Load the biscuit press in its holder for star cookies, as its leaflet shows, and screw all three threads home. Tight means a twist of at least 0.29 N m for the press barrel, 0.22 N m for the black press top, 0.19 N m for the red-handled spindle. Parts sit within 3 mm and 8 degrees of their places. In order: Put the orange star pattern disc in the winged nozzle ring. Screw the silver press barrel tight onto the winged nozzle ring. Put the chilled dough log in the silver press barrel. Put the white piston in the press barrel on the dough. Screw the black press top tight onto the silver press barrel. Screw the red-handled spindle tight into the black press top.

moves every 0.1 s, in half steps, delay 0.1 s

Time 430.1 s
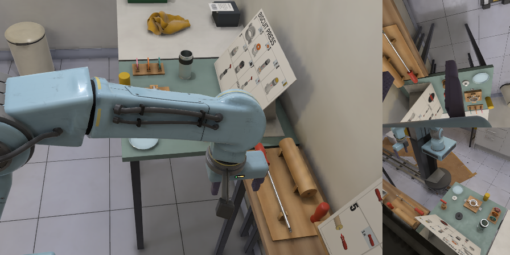C548 R524644339500600500401500483072e448576314

hold
B503500495
B512500483
B524500468
B535501453
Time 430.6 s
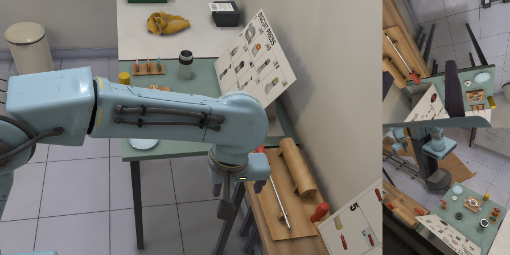C548 R525644338500600500401500488072e449576317

B544502441
B550504432
B551507430
B549510431
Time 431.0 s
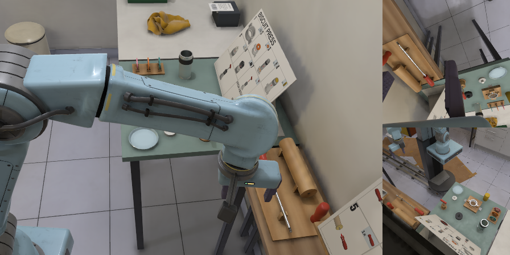C548 R529644336500600500400500504072e450576326

B544511437
B536511448
B526510461
B512505475
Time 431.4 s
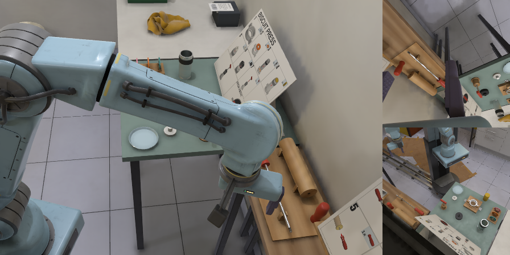C548 R529644333500600500402500522072e450576338

hold
hold
hold
hold
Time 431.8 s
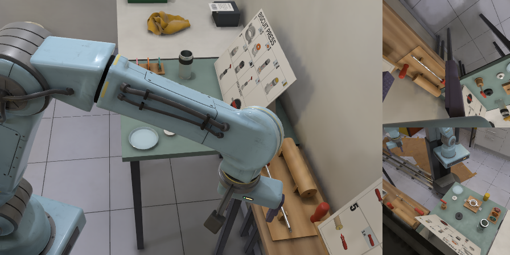C548 R529644331500600500403500525072e450576339

hold
hold
R495504514500502500500
R490508529501506501500
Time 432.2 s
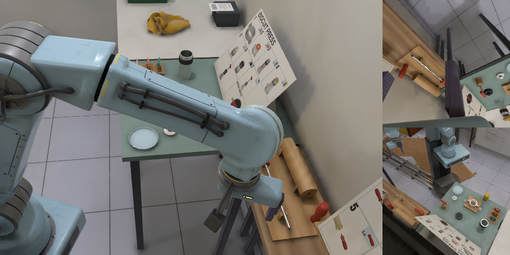C548 R529644332500600500403500526072e449576340

R481514555503510503500
R474520578506514502500
R468526600507518504500
R463530611509520505500
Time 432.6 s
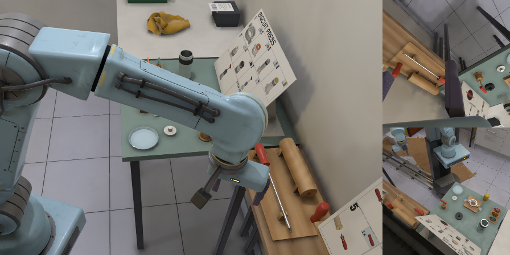C548 R523648348498600504406497535072e446575344

R462532618509522505500
R461530620509522502500
R459530621509522502500
R459530619509522502500
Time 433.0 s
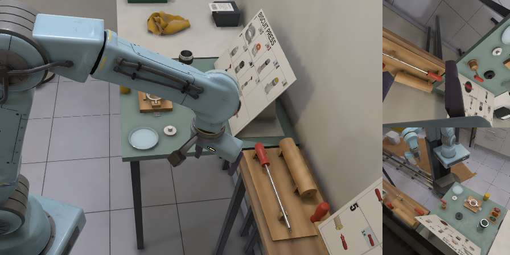C548 R515655374496599511414492550072e443574350

R463532617509522502500
R463532617510520504500
R462532619510520504500
R462530616510522501500
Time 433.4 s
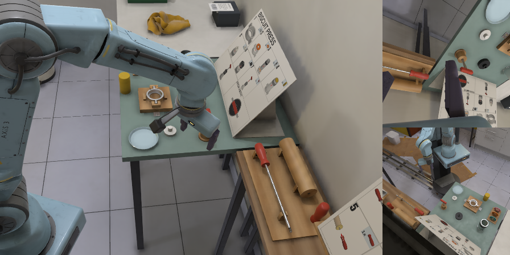C548 R506662399496598518423486562072e443575357

R462530618508522499500
R462532619510522501500
R463532617510520501500
R463530614510520498500
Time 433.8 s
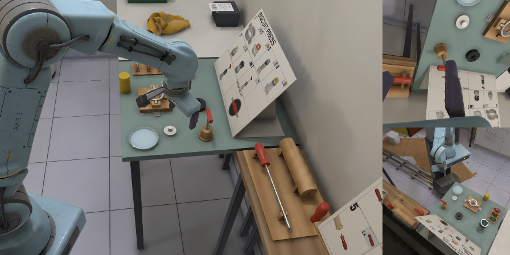C548 R499668422499597524432482571072e444577364

R462530618510522498500
R463532620510522498500
R465532616510520498500
R463530617510520498500
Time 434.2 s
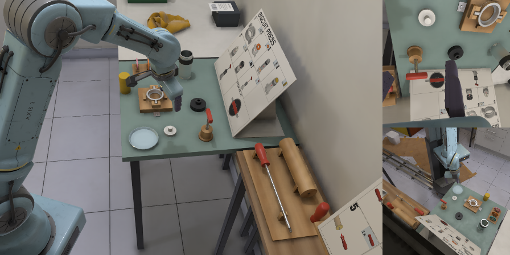C548 R491675447504595530444477580072e444581378

R465530616510520498500
R463532617510522498500
R462532619508522497500
R463530617510520495500
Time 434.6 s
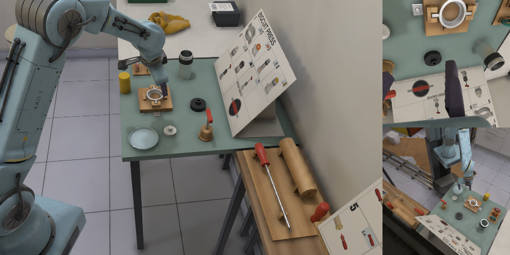C548 R481683476511593535459472587072e439592399

R466530614510520495500
R465532616510520495500
R463532617508520494500
R465530616508520494500
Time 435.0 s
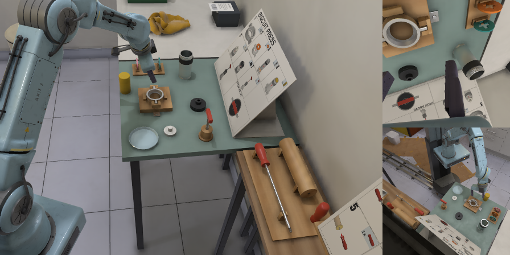C548 R474689498518590539469468590072e432601413

R464530613508520494500
R468532605508518494500
R473532591507514495500
R482528569505512497500
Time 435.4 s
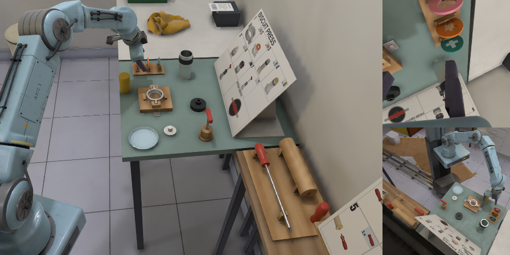C548 R466697523528587540482464591072e420625432

R490520542503508497500
R494514522501504499500
R499506507
R501502501
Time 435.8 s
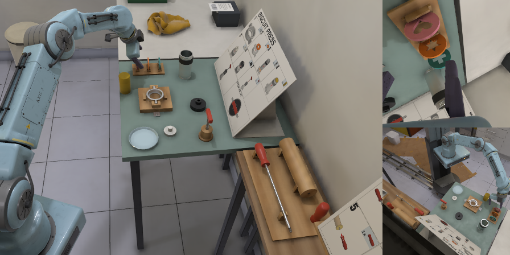C548 R464700529531586540485463592072e419634436

hold
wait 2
R503508505500500500489
R508518512
R514532520
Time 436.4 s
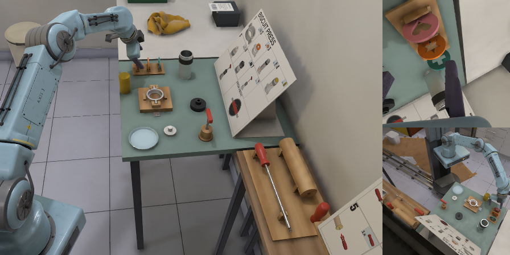C548 R464701530531586540485463592069e419635436

R518540524501498499500
R518544524
R517542520
R513534512500500500500
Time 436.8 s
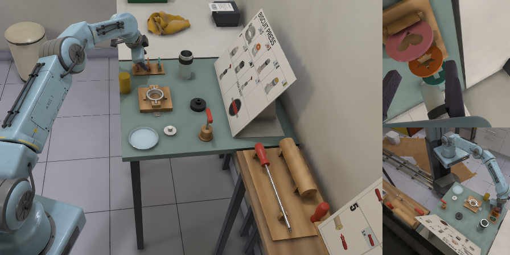C548 R469710535531586541484462591061e426649440

R510528506
R506518502
R503512503
hold
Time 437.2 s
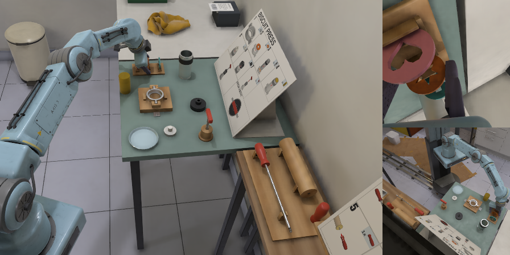C548 R470715536531586541484462591061e428655440

hold
hold
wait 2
R500500500500500500487
hold
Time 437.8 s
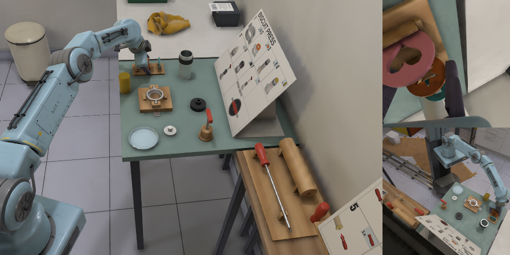C548 R470715536531586541484462591061e428655440

hold
hold
R500502500500500500497
hold
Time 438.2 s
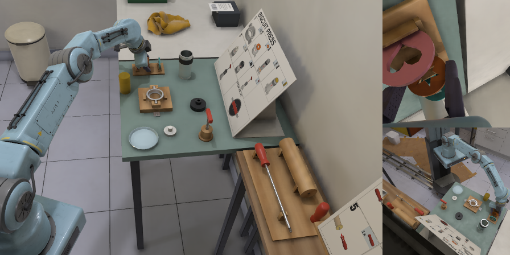C548 R470715536531586541484462591049e428655440

R500500500
R500500500500500500496
R500500500500500500508
R500494500
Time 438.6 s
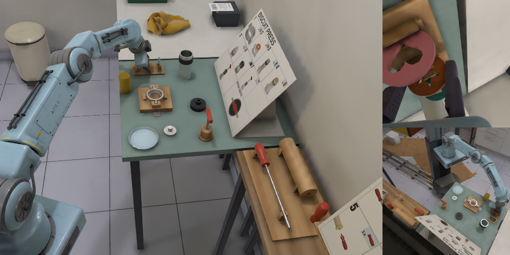C548 R470715536531586540484463591049e428655440

R500486500
R500472497500496500500
R499458492499490501500
R502444480497476503500
